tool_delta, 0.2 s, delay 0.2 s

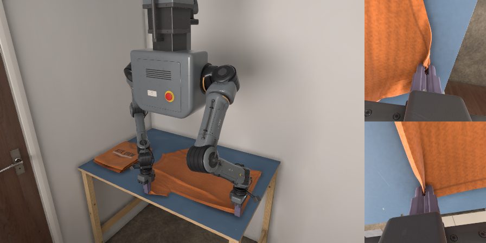R 266 872 965, -1 100 -1, 55 1 84, 3. L -210 876 1155, 0 100 0, -55 0 -84, 5. Base. Camera 892, 0 37 93, 100 1 0

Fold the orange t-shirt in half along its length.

R500500500500500500497 L500494501500500500495 B500500500
